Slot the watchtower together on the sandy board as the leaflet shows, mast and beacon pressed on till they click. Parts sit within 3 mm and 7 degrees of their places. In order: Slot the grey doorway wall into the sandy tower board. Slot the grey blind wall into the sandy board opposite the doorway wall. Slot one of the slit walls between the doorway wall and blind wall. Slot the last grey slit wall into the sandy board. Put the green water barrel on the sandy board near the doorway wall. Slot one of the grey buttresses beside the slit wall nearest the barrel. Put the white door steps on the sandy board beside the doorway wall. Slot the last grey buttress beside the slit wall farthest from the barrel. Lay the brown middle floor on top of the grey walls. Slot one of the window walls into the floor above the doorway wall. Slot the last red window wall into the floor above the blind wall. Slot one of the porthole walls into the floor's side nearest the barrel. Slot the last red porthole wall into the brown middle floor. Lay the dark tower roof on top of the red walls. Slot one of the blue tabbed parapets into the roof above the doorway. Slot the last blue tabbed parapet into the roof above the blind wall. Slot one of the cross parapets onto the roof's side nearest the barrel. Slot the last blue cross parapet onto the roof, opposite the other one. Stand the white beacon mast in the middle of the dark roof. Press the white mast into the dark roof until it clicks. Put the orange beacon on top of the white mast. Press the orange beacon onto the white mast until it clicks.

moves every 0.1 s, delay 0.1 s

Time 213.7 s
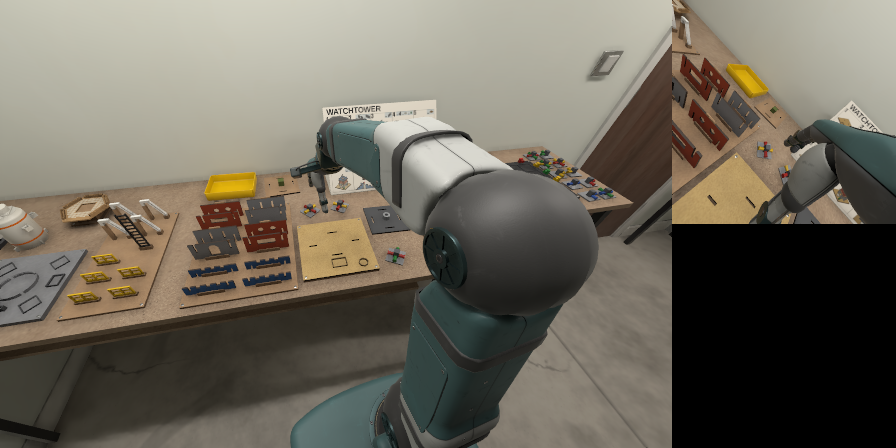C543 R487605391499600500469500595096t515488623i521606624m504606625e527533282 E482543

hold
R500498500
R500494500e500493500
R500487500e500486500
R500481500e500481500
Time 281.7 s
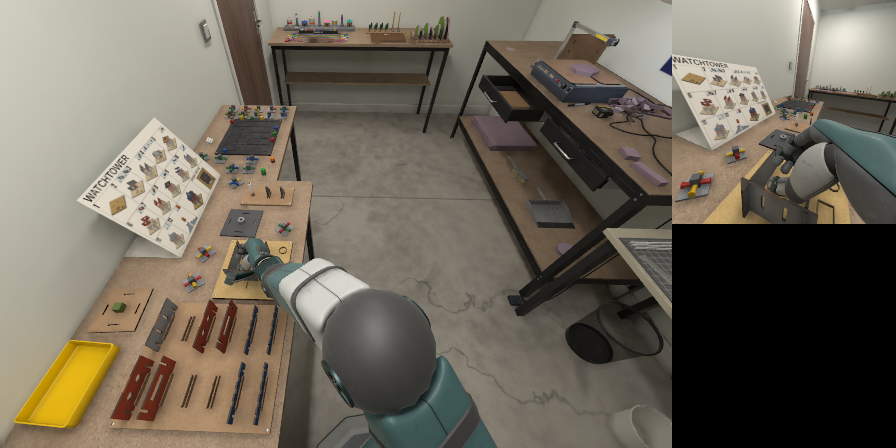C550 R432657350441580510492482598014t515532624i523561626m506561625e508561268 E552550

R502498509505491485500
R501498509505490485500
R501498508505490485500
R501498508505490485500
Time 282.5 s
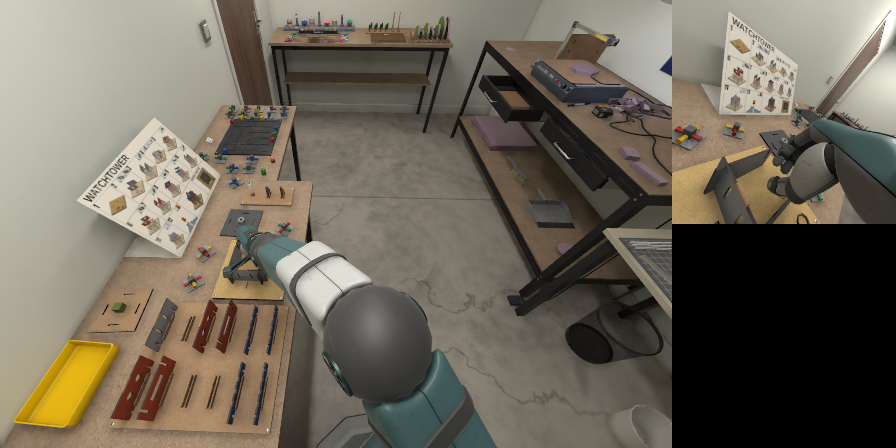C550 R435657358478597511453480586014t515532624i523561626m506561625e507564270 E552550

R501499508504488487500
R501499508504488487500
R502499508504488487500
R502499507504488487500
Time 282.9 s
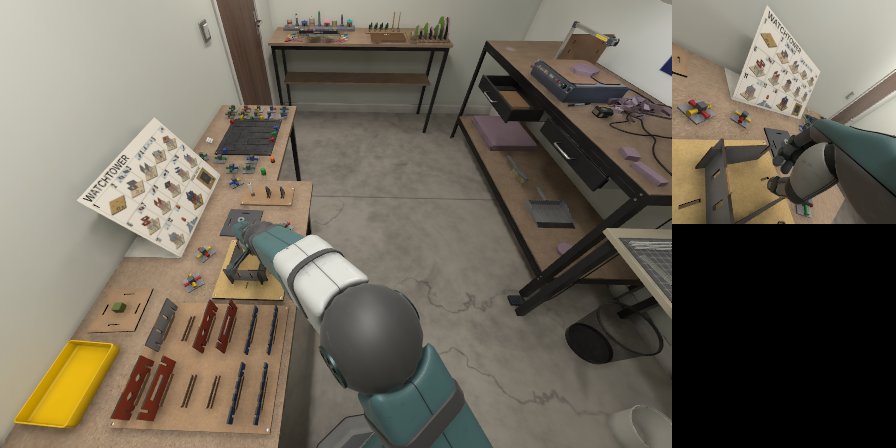C550 R436657361496599515435486575014t515532624i523561626m506561625e506567272 E552550

R501499507504487487500
R501499507503487487500
R502499507503488488500
R502500506503491491500
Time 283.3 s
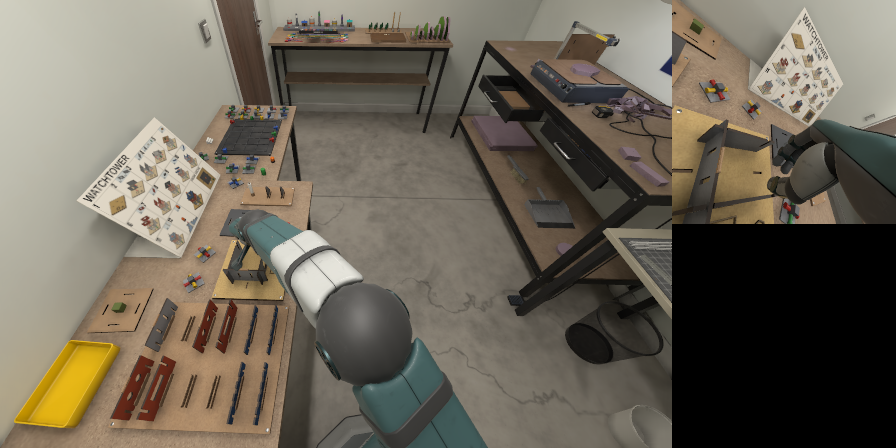C550 R437656365511597521420497560014t515532624i523561626m506561625e505571274 E552550

R501500504502494494500
R500499502501497497500
hold
R500500499500500500500
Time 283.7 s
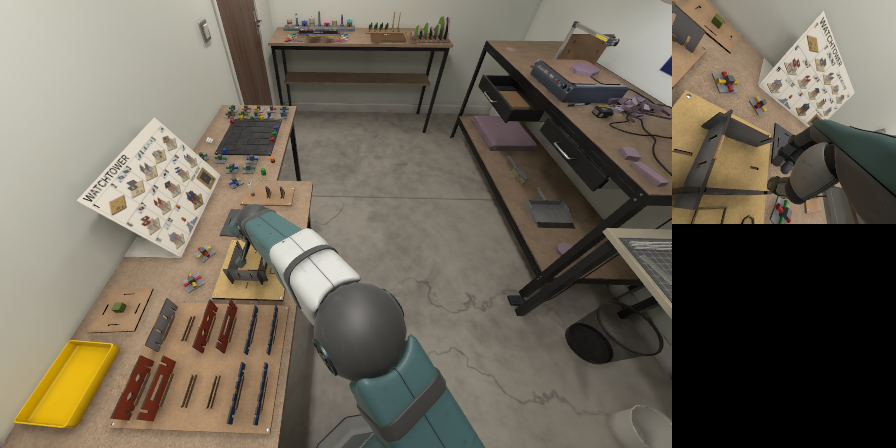C550 R437656366515596523416500555014t515532624i523561626m506561625e505572275 E552550

hold
B501500501
B503500508
B507500520
B511500533
B515501543
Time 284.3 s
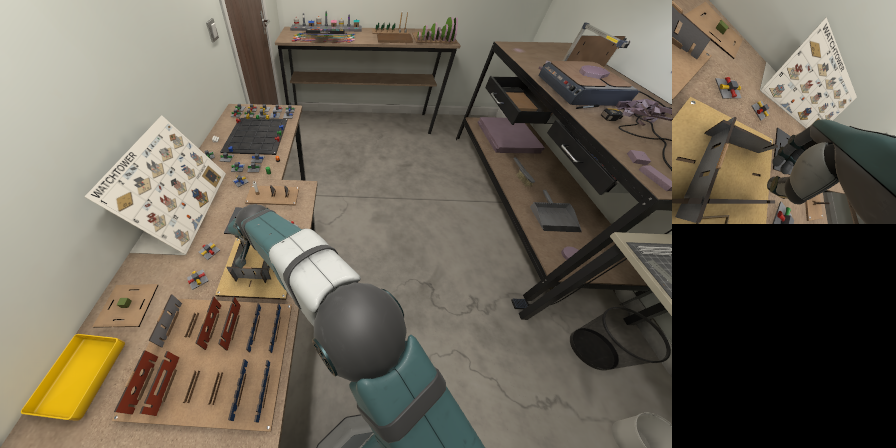C550 R437656366515596523417500555014t515532624i523561626m506561625e504572275 E552550

R500500500 B519501553
B522501559
R500500500 B523501563
B523501566
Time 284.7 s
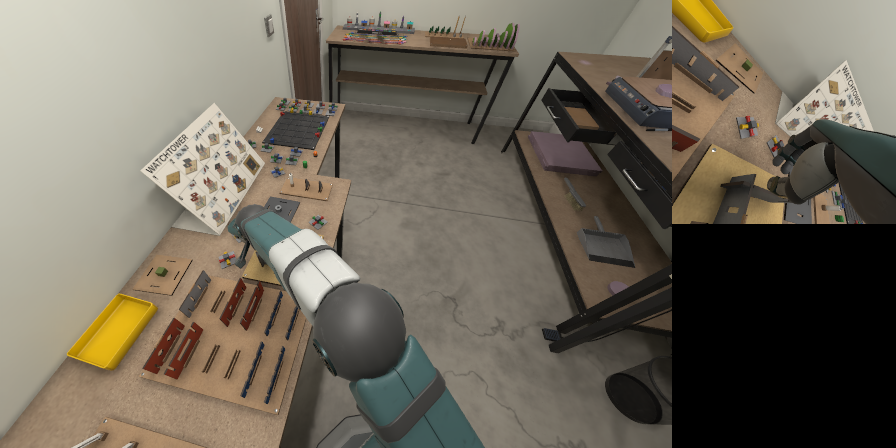C550 R437656366515596523417500555014t515532624i523561626m506561625e504572275 E552550

R499499499 B522501566
B521501562
B518501555
B515500546
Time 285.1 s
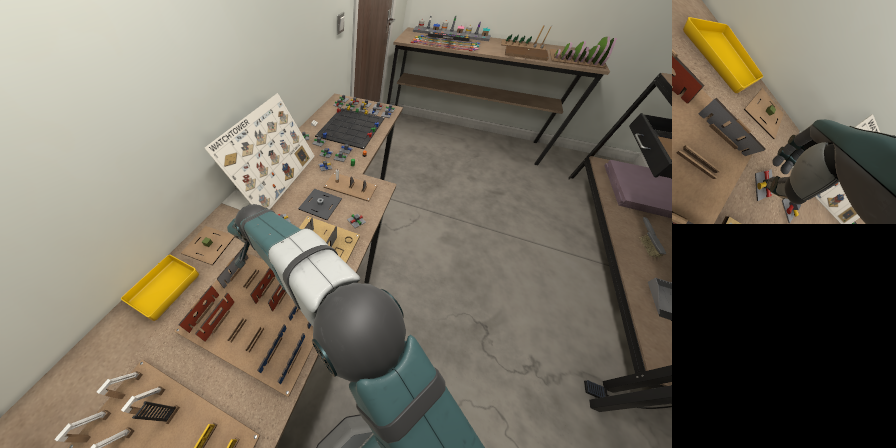C550 R437656366515596523416500555014t515532624i523561626m506561625e504572275 E552550

R500500500 B511500536
R501500500 B508500525
B503500512
R501500500
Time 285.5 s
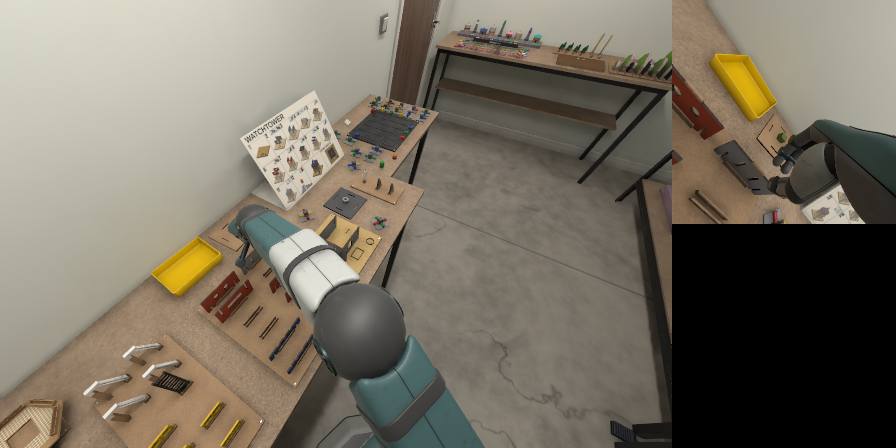C550 R437656366515596523417500555014t515532624i523561626m506561625e505572275 E552550

hold
hold
hold
hold
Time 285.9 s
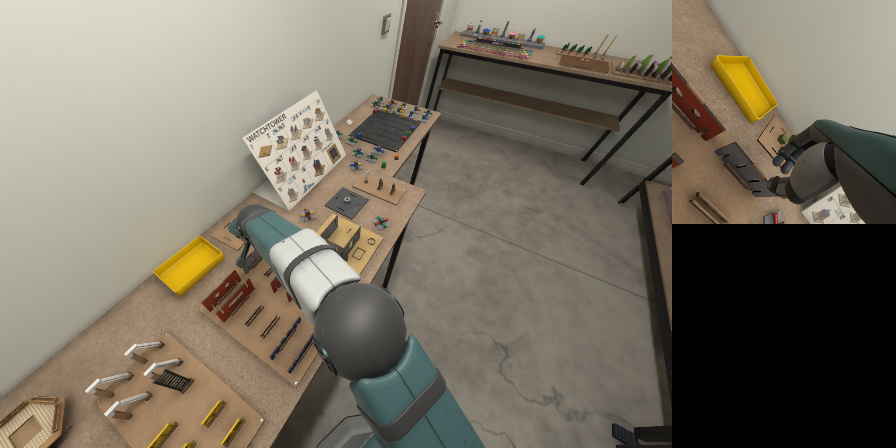C550 R438656366515596523417500555014t515532624i523561626m506561625e505572275 E552550

hold
hold
hold
R498502499
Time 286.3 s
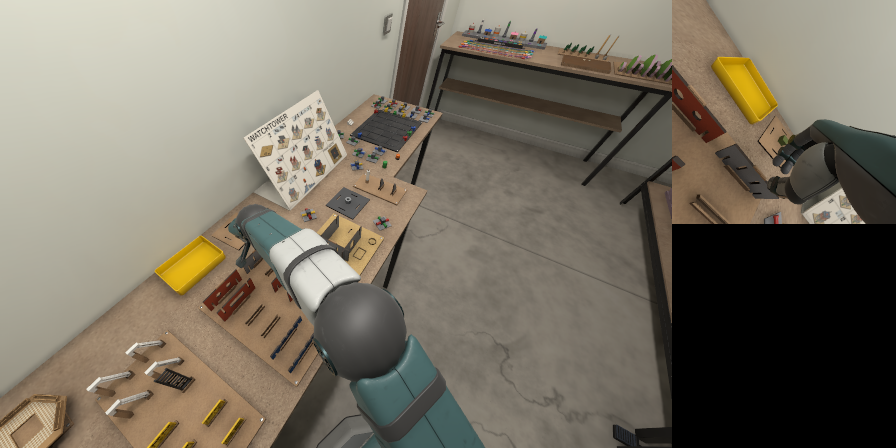C550 R437656366515596523417500555014t515532624i523561626m506561625e505572275 E552550

R496504497500499500500
R497506498
R499506499
R500504500
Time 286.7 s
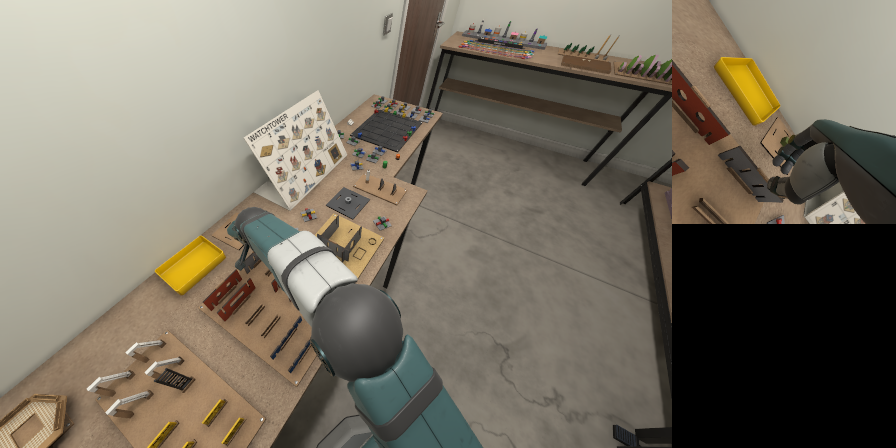C550 R436658365515596523416500554014t515532624i523561626m506561625e504573275 E552550

hold
hold
hold
R501508500
R501516500
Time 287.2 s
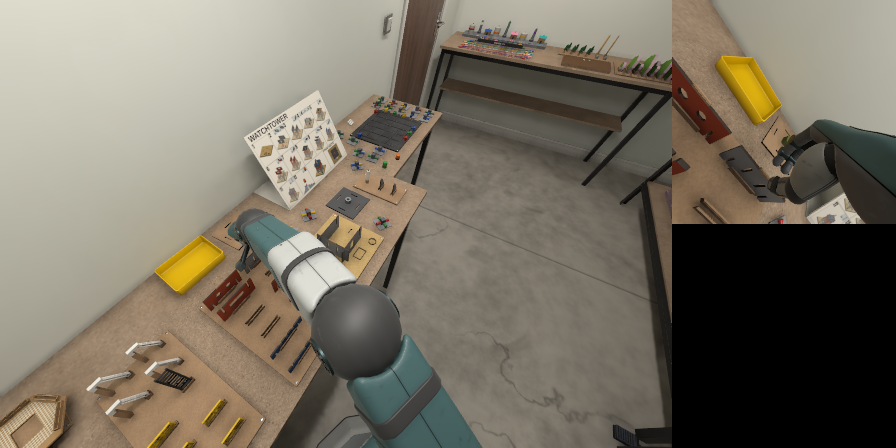C550 R436659365515596523416500554014t515532624i523561626m506561625e504574275 E552550

R500519500
R500518500
R500516499
R500514499
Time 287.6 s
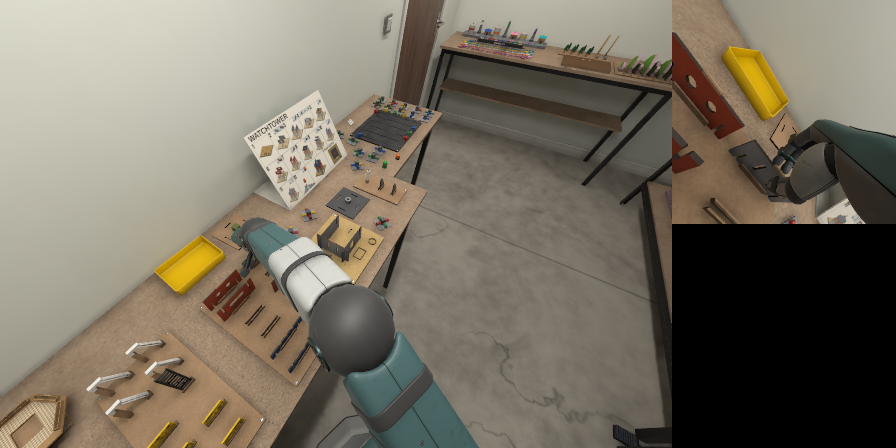C550 R436667365515596523416500554014t515532624i523561626m506561625e503577277 E552550

R500508500
hold
hold
Rt500504500i500494500m500495500
hold
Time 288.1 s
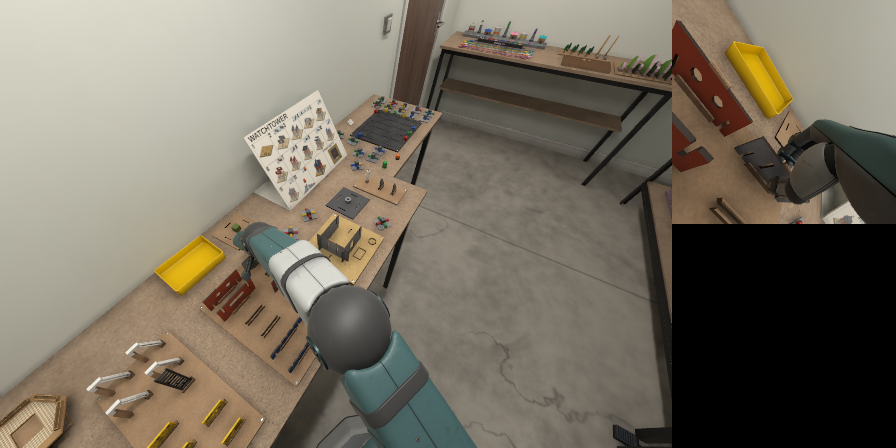C550 R436670365515596523416500554014t515532624i523561626m506561625e502579277 E552550

Rt500504500i500494499m500495500
Rt500504500i500493499m500495500
Rt500504500m500495500
Rt500504500i500496500m500495500
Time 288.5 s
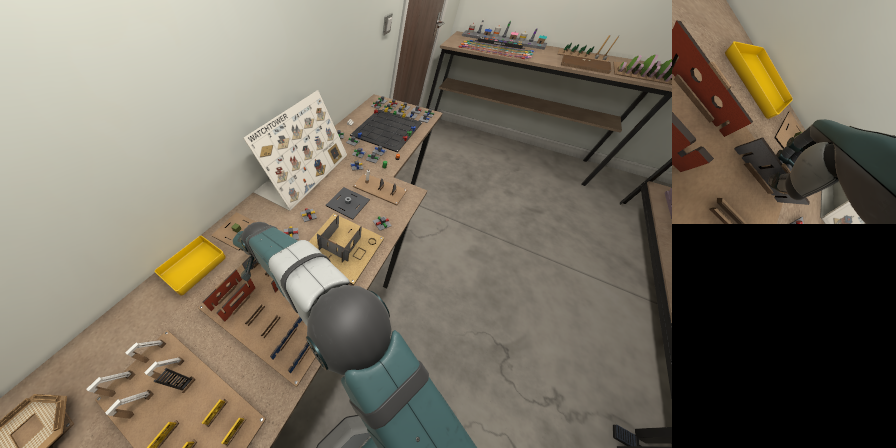C550 R436670365515596523416500554002t515537624i524554625m506555625e502579277 E552550

Rt502516494i498493497m500493496
Rt504533483i496485492m499486491
Rt507544471i494479488m498480486
Rt507542472
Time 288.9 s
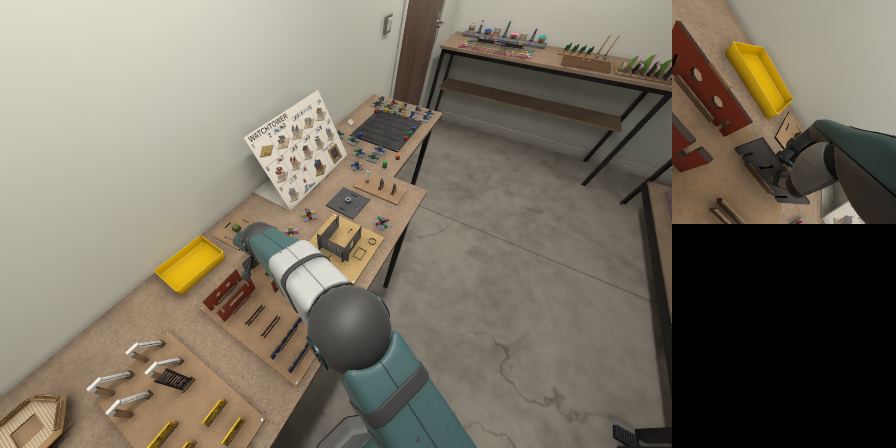C550 R436670365515596523416500554000t515540624i524552625m504552625e502579277 E552550

Rt507542473i493477488m500479486
hold
hold
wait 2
R501492500
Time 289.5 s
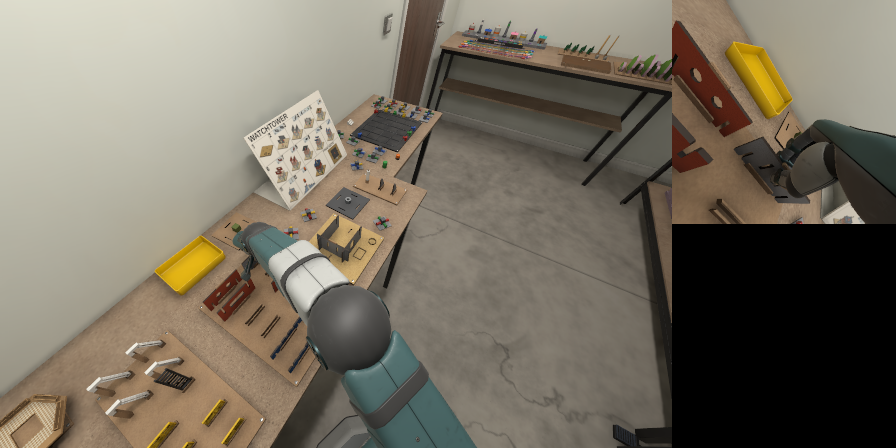C550 R436670365515596523416500554000t515540623i524552625m506552625e502579277 E552550

R501484500
R502475500
R503472501
R506474504500501500500
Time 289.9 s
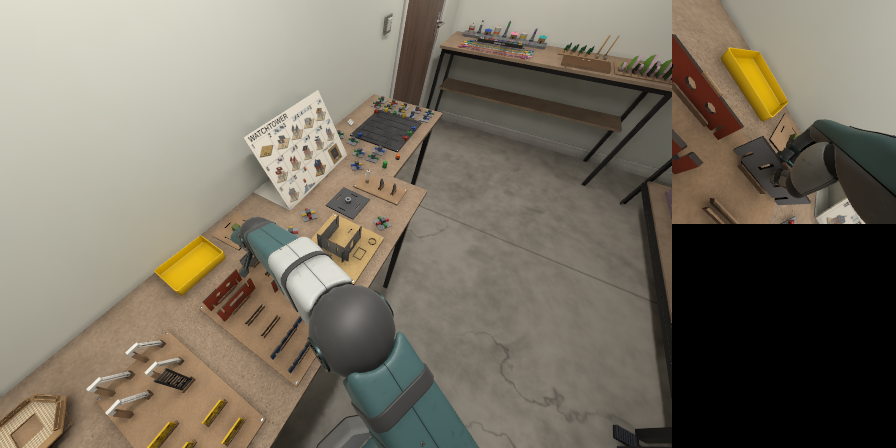C550 R436664365515596523416500554000t515540623i524552625m506552625e503576276 E552550

R510479509500503500500
R517479515499504500500
R521477518500505500500
R519481516500505501500
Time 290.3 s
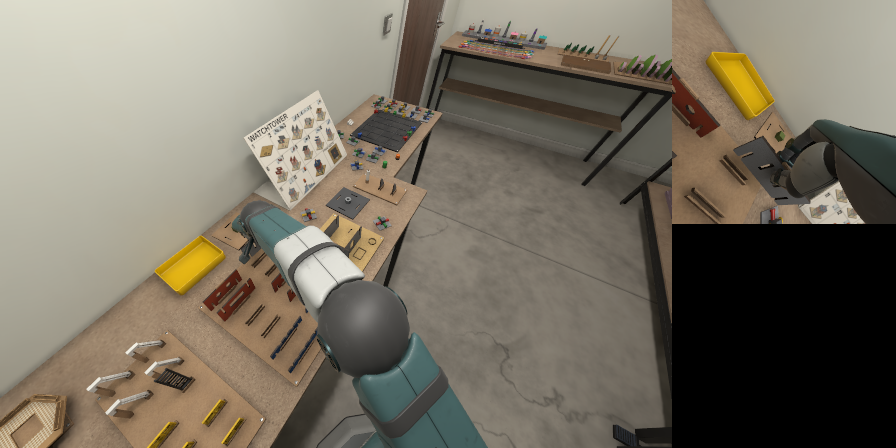C550 R441654369516596522418500557000t515540623i524552625m506552625e506572276 E552550

R514487511
R507493506500502500500
hold
hold
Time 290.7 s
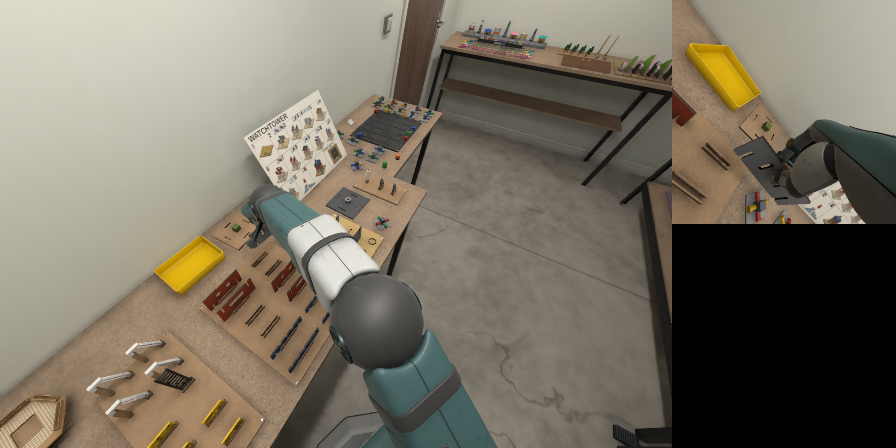C550 R447648374516596521421500562000t515540623i524552625m506552625e509571277 E552550

hold
Ri493476486 B501500500
B504500501
B509500503
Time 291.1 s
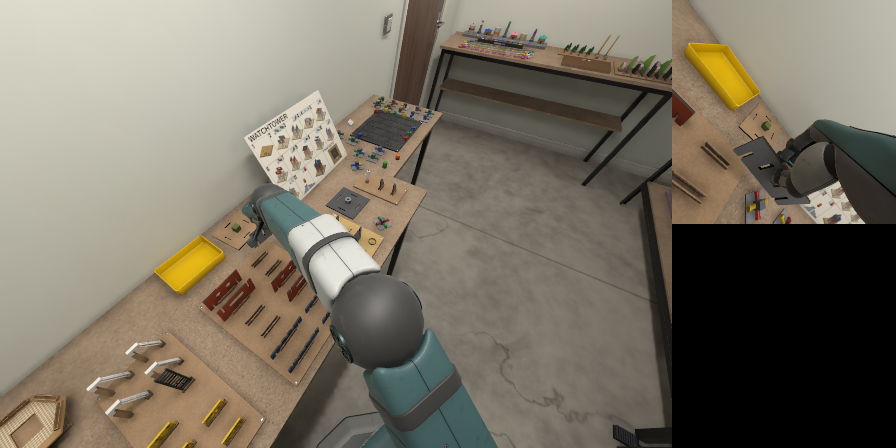C550 R447648374516596521421500562000t515540623i524552625m506552625e509571277 E552550

B514500504
B519500505
B524500506
B529500508
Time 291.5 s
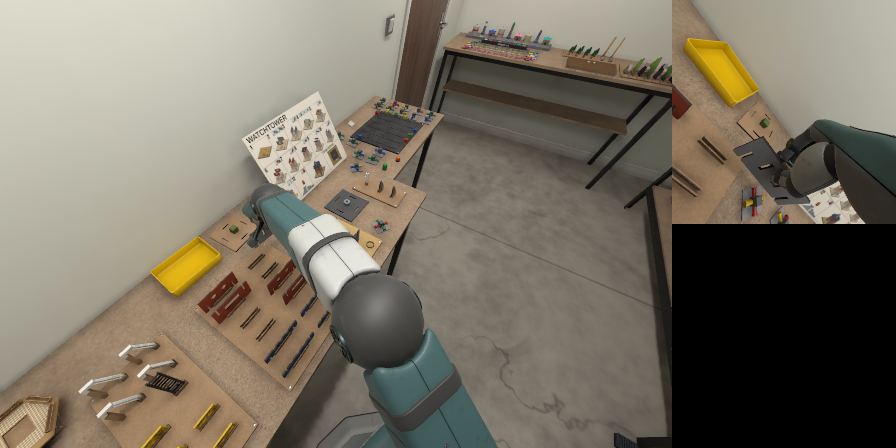C550 R447648374516596521421500562000t515540623i524552625m506552625e509571277 E552550

B533500509
B537500511
B541500513
B545501514
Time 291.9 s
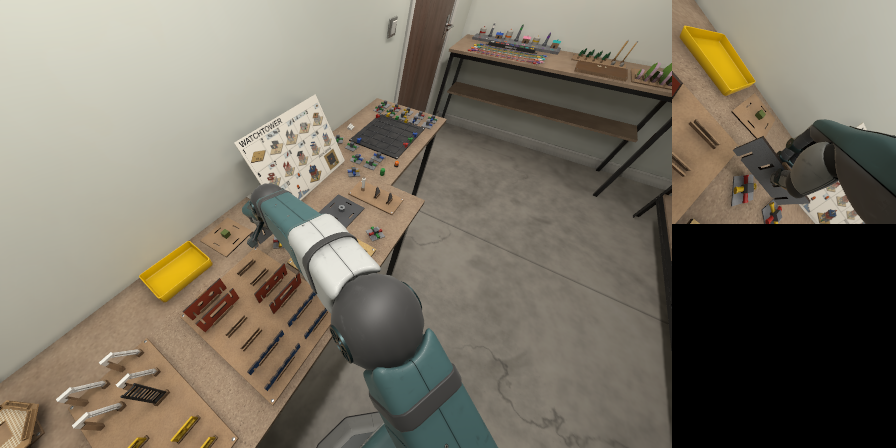C550 R447648374516596521421500562000t515540623i524552625m506552625e508571276 E552550

B549501516
B553501516
B556501516
B559501518
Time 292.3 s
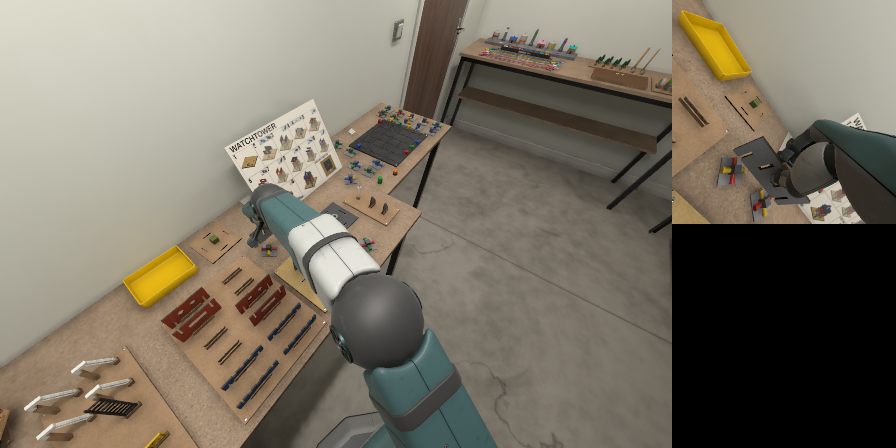C550 R447648374516596521421500562000t515540623i524552625m506552625e509571277 E552550

B562501519
B565501520
R499500500 B568501521
B569501522
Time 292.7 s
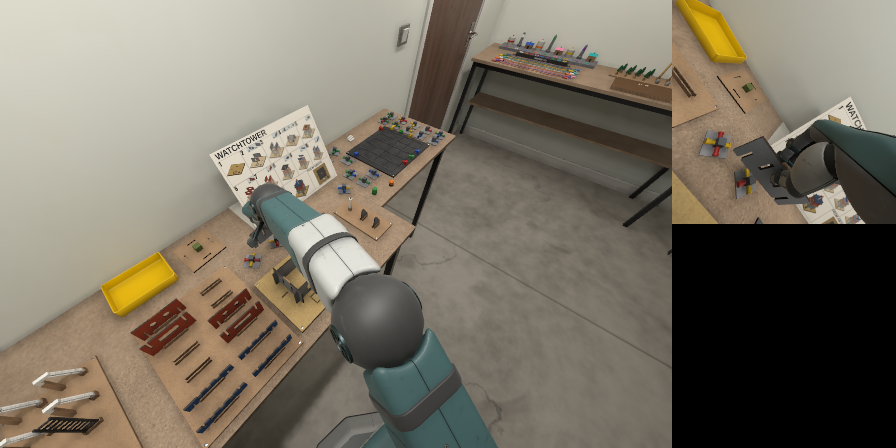C550 R447648374516596521421500562000t515540623i524552625m506552625e509571277 E552550

R500500499 B570501522
B572502522
B574502523
R501500501500500500500 B574502522
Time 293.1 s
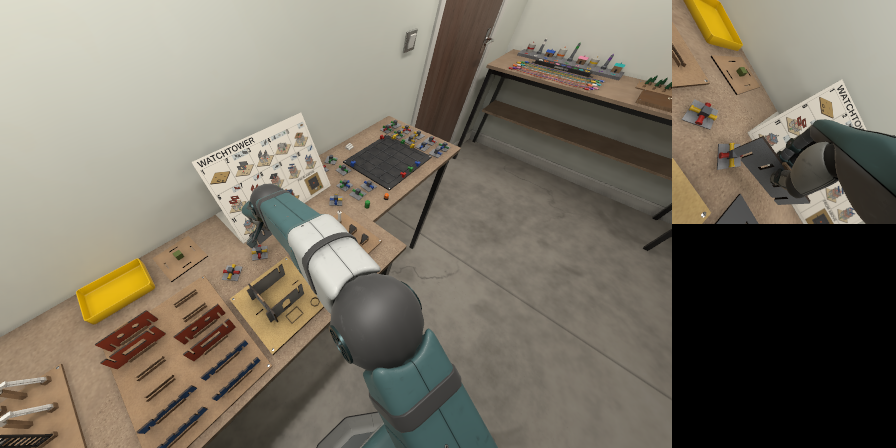C550 R447648374516596521421500562000t515540623i524552625m506552625e507571275 E552550

B575502522
B574502522
B574502522
B574502522
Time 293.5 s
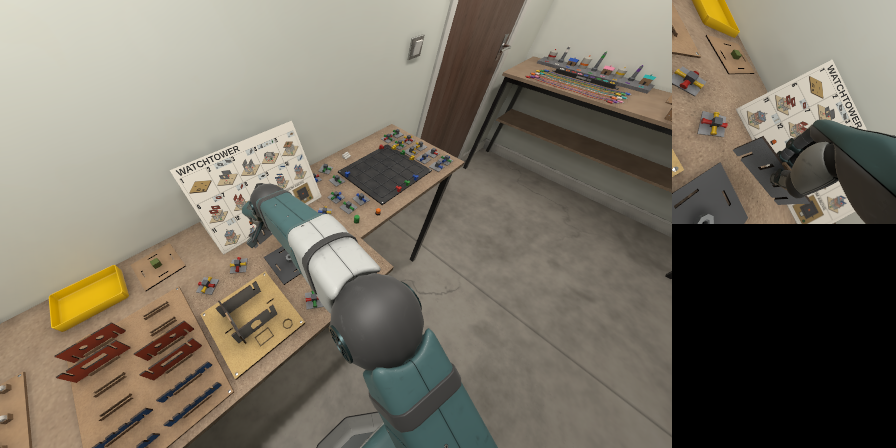C550 R447648374516596521421500562000t515540623i524552625m506552625e506571275 E552550

B574501522
B572501521
B571502523
B569502523
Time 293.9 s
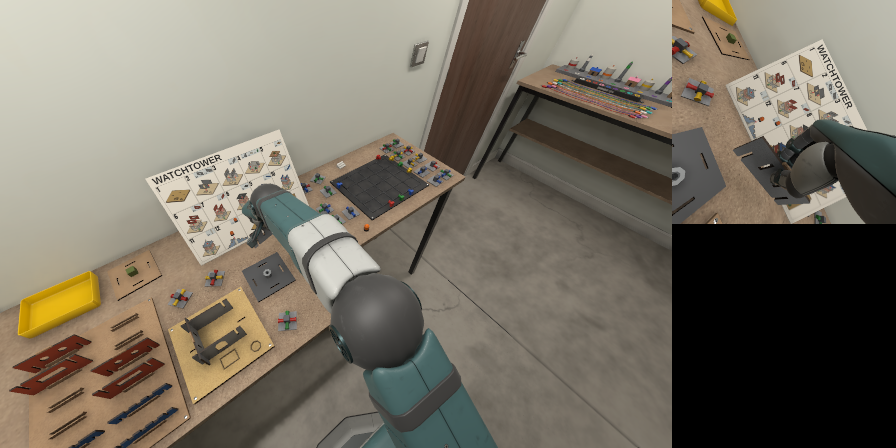C550 R447648374516596521421500562000t515540623i524552625m506552625e509571277 E552550

B567501519
B565501518
B562501520
B559501519
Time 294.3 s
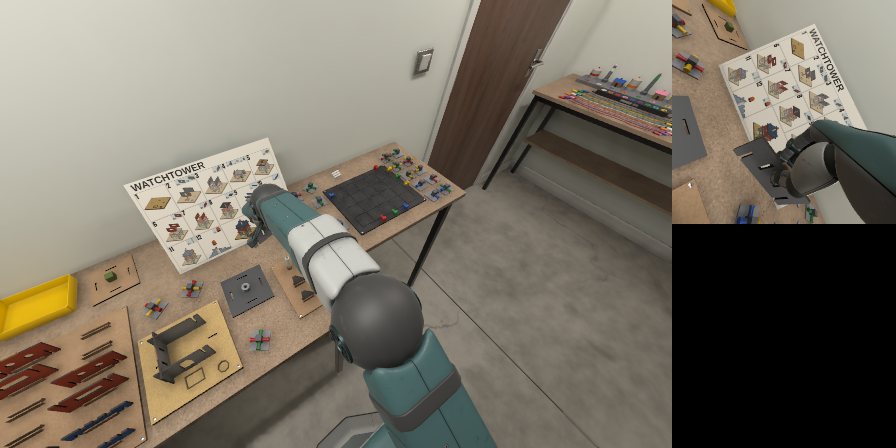C550 R447648374516596521421500562000t515540623i524552625m506552625e509571277 E552550

B556501517
B553501517
B549501515
B545501513
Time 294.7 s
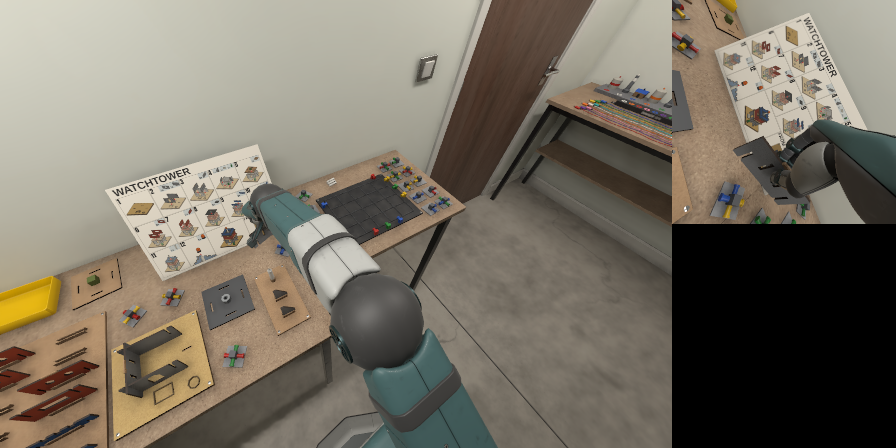C550 R447648374516596521421500562000t515540623i524552625m506552625e509571277 E552550

B541501512
Rm498480487 B538501511
B533501509
B528500508
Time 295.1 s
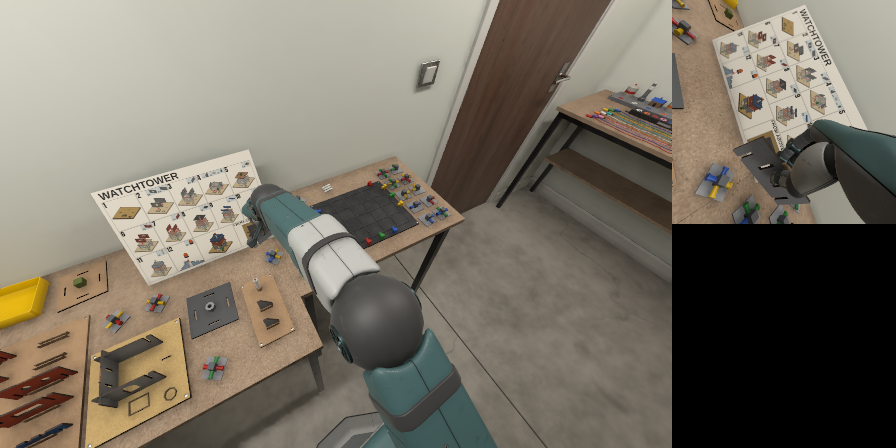C550 R447648374516596521421500562000t515540623i524552625m506552625e508571276 E552550

B523500506
B519500506
B514500505
B509500504
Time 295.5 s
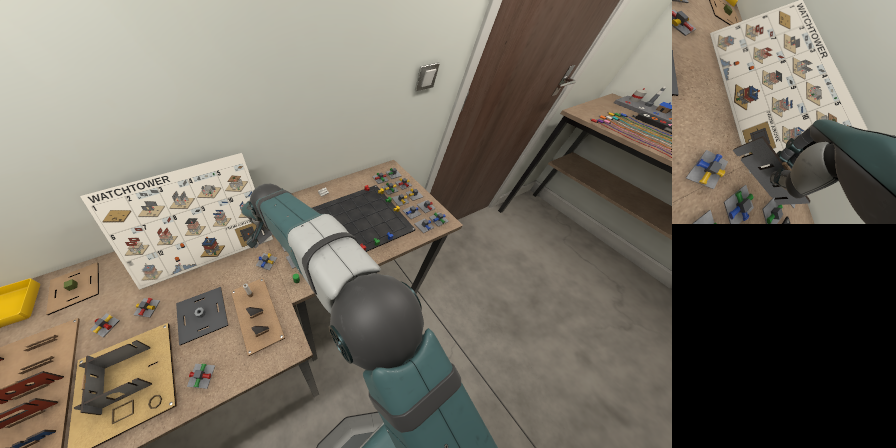C550 R447648374516596521421500562000t515540623i524552625m506552625e509571277 E552550

B504500503
B503500505
B506500510
B511501519
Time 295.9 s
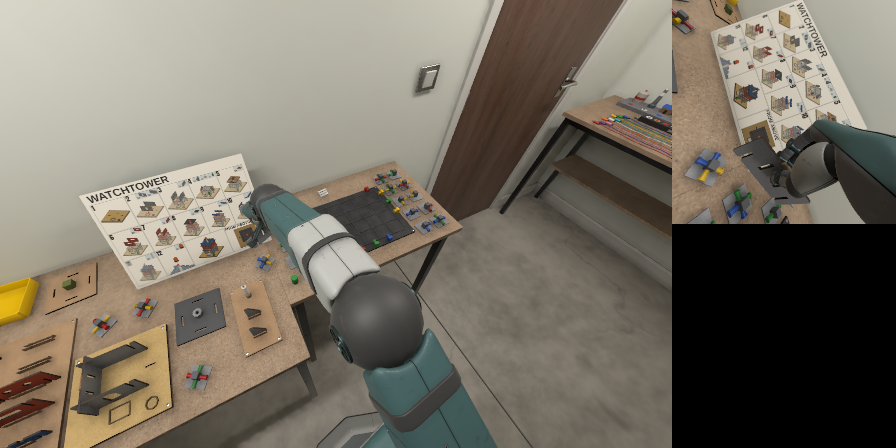C550 R447648374516596521421500562000t515540623i524552625m506552625e509571277 E552550

Ri493475485 B515501527
B520501533
B525501539
R500500500 B530501546
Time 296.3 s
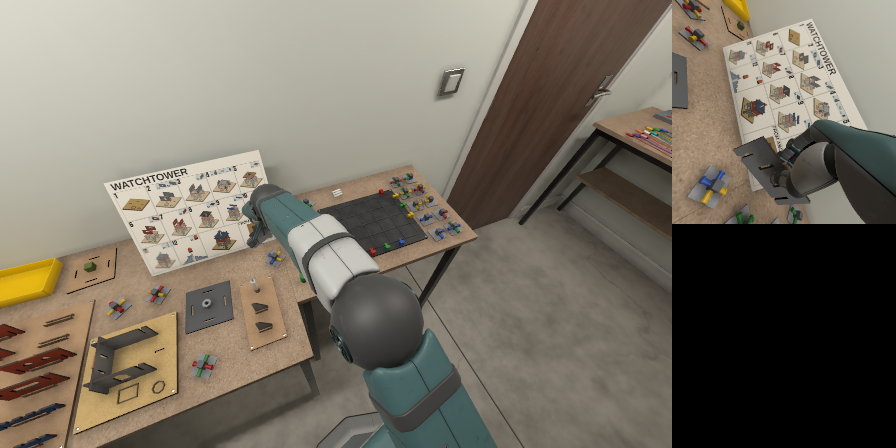C550 R447648374516596521421500562000t515540623i524552625m506552625e509571277 E552550

B534502553
B537502560
R499499499 B540502564
B542503569
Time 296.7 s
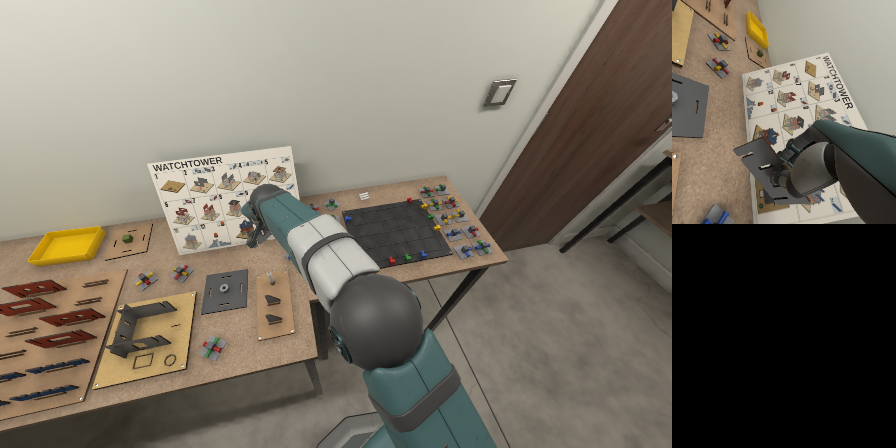C550 R446648374516596521421500562000t515540623i524552625m506552625e509571277 E552550

B545503576
B547504577
B549504579
R500500500 B549504580
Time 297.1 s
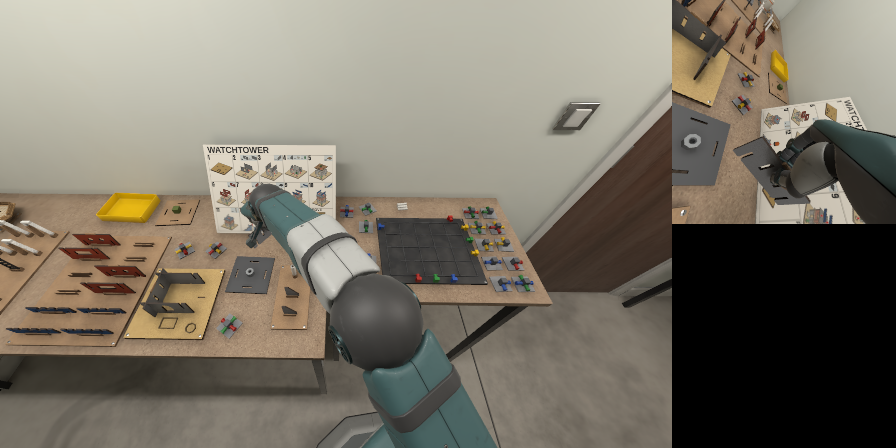C550 R446648374516596521421500562000t515540623i524552625m506552625e509571277 E552550

B549504581
B549504581
B549504580
B547504577
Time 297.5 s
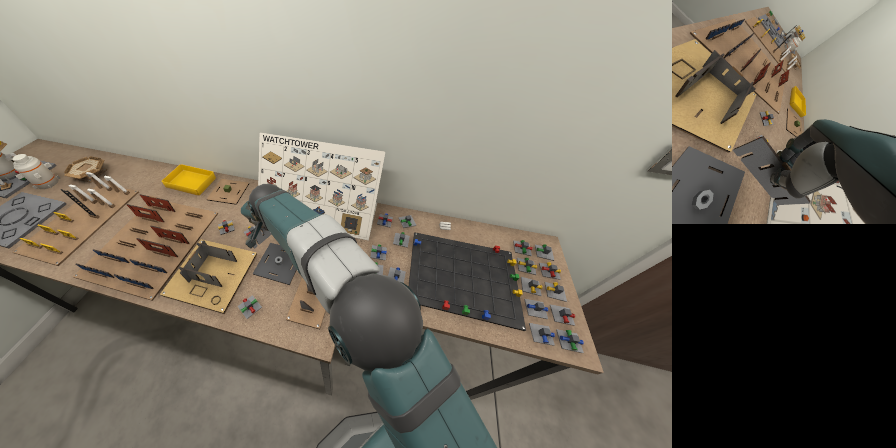C550 R446648374516596521421500562000t515540623i524552625m506552625e509571276 E552550

B545504575
B543504570
R500500500 B541503565
B538503560
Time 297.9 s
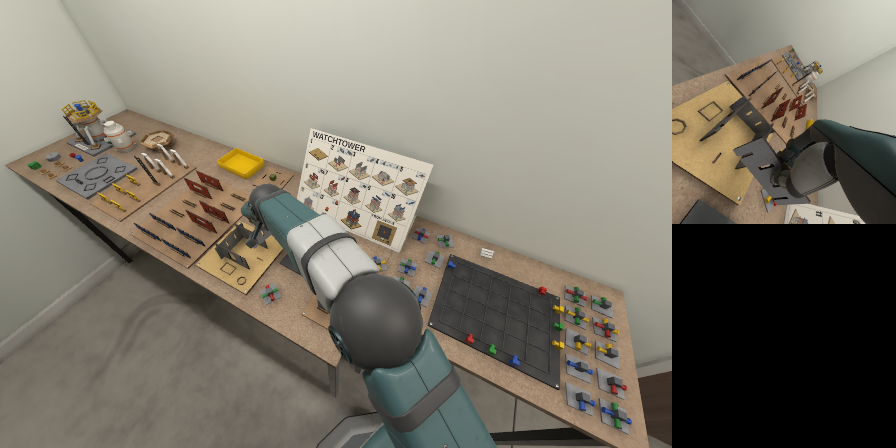C550 R446648374516596521421500562000t515540623i524552625m506552625e509571276 E552550

B534503554
B530502547
R500500499 B525502538
R502500500 B521502531
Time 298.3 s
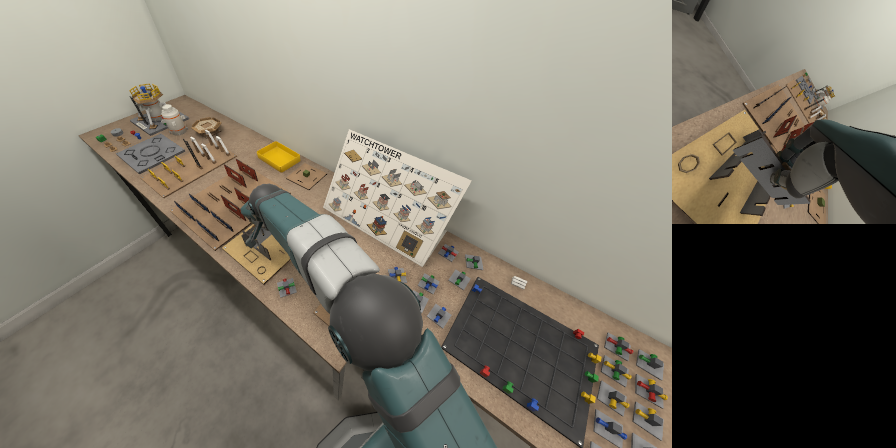C550 R446648374516596521421500562000t515540623i524552625m506552625e509571276 E552550

B517501525
R500499500 B512501517
R501499501 B507501509
hold
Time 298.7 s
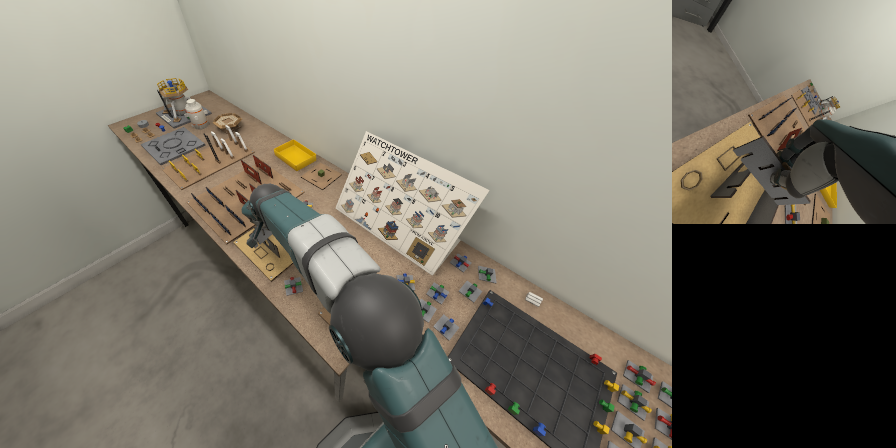C550 R447648374516596521421500562000t515540623i524552625m506552625e509571277 E552550

R500500499
hold
hold
hold
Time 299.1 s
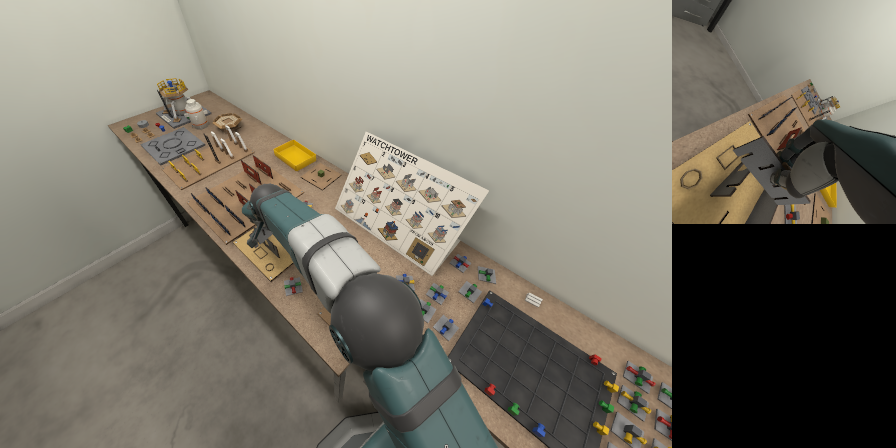C550 R447648374516596521421500562000t515540623i524552625m506552625e509571277 E552550

hold
hold
hold
hold
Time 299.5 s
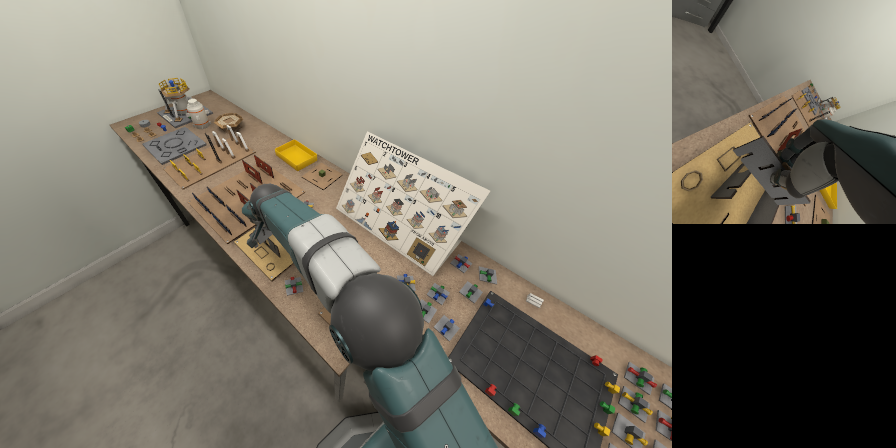C550 R447648374516596521421500562000t515540623i524552625m506552625e509571277 E552550

R510501503500502501500 B500500500
R520503506501505502500
R525504508501506503500
R525506508501506503500
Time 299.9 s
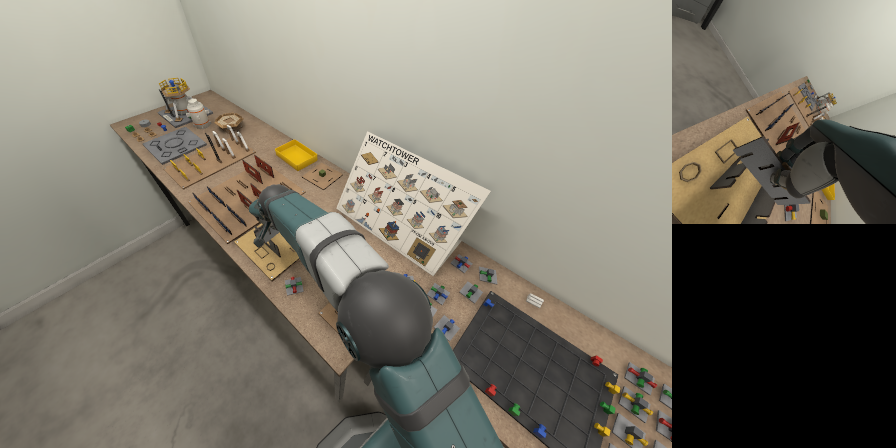C550 R453649376515597521425497566000t515540623i524552625m506552625e512569277 E552550

R517508506501504502500
R506509502
R501506500
hold
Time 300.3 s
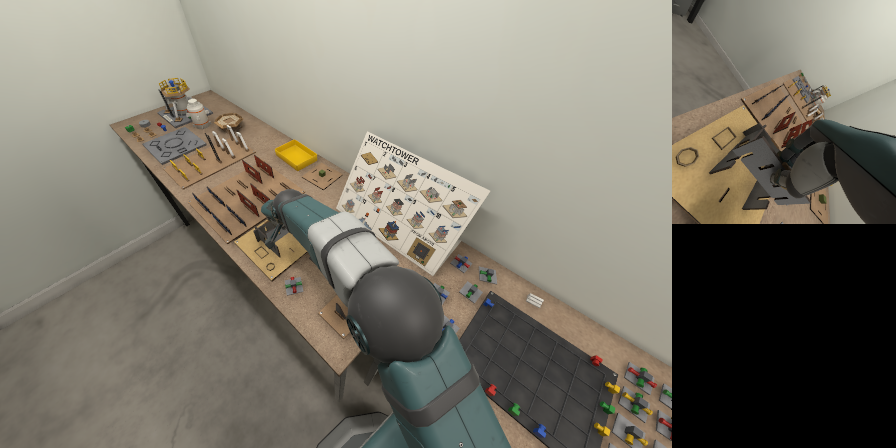C550 R458653378514597521428495569000t515540623i524552625m506552625e514568278 E552550

R501500500
Rt507541474m498480488
hold
hold
hold
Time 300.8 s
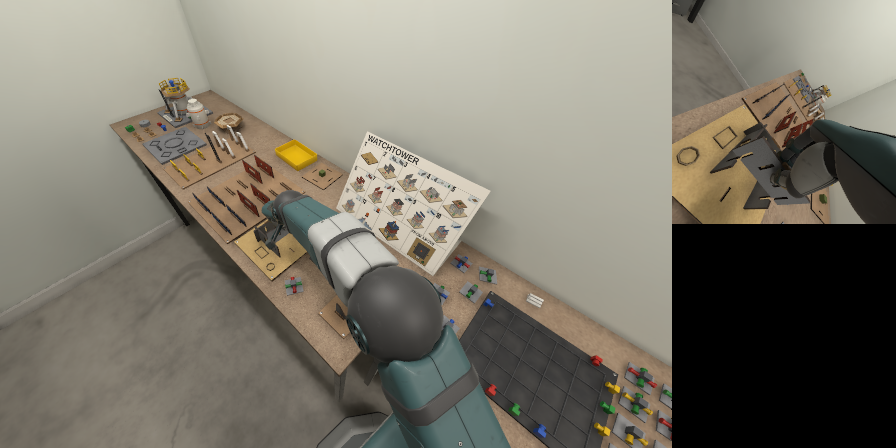C550 R458653378514597521428495569000t515540623i524552625m506552625e514569278 E552550

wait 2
R502501500501501501500
R503502499502501502500
R502502499
R501502500
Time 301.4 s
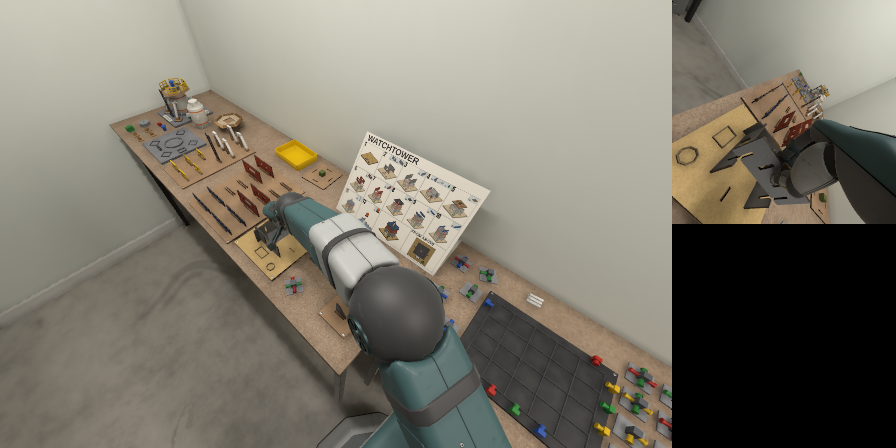C550 R458653378512597523428493569000t515540623i524552625m506552625e514568278 E552550

R500503500
R500504500
R500505500
R501505500
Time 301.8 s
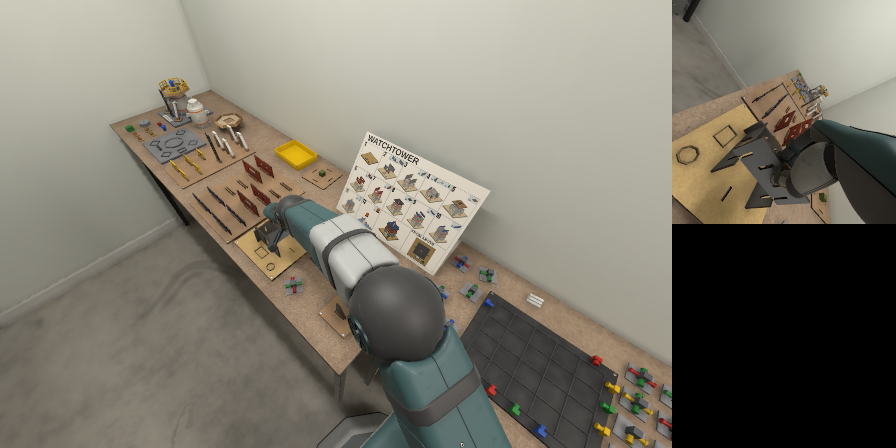C550 R458655378512597523428493569000t515540623i524552625m506552625e514568278 E552550

hold
hold
hold
R499503500
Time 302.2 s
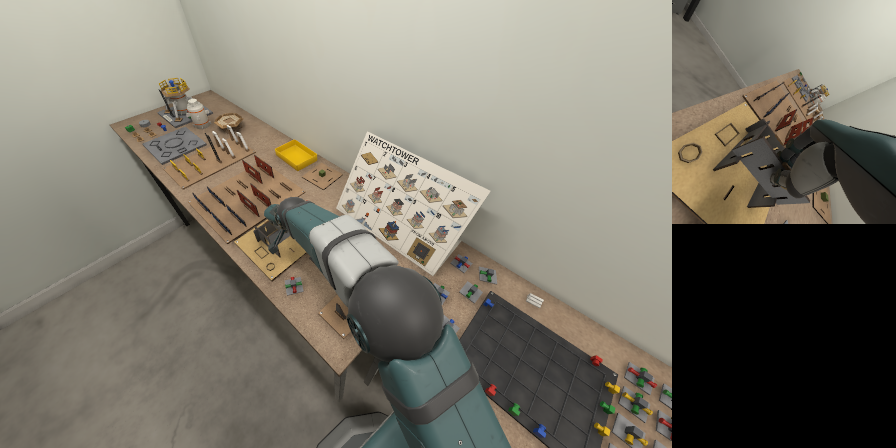C550 R459656378513597523428493569000t515540623i524552625m506552625e514569278 E552550

R499506500
R499508500
R499508500
R499507500
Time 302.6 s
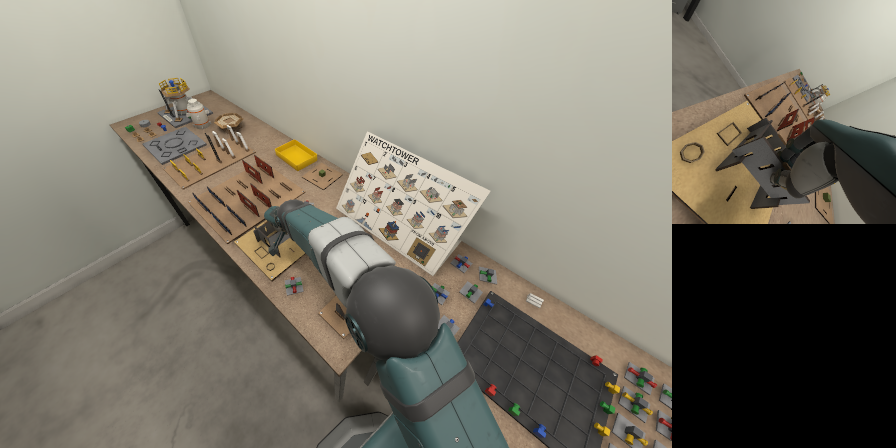C550 R458659378512597523428493569000t515540623i524552625m506552625e513570279 E552550

R500505500
R500504501
hold
R500501500
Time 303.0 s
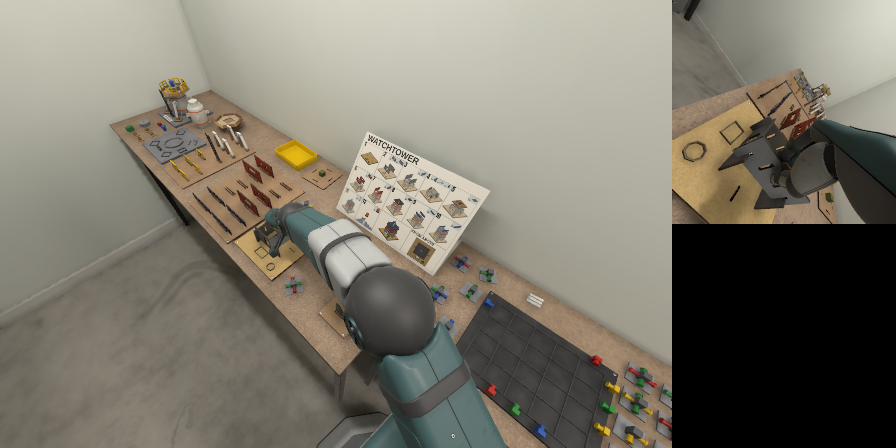C550 R458661378512597523428493569000t515540623i524552625m506552625e513571280 E552550

hold
hold
R500500500501500501500
R499501500502500501500
R499501500
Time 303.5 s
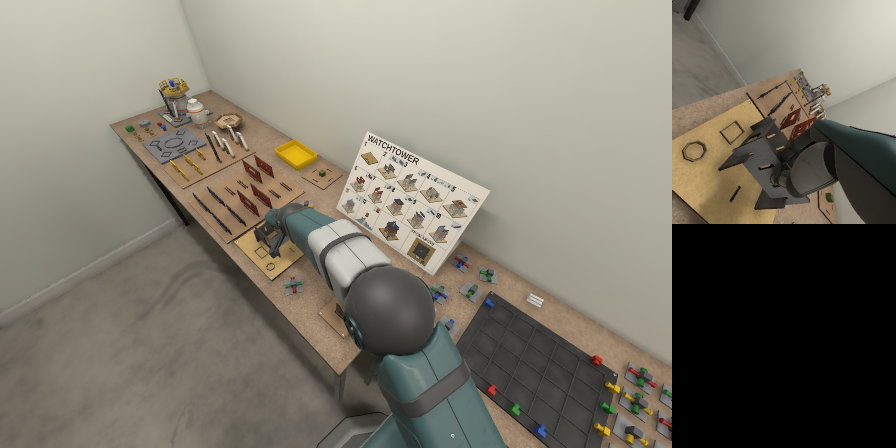C550 R458661378512596523428492569000t515540623i524552625m506552625e513571280 E552550

R500502500
R500502500
R500503500
hold
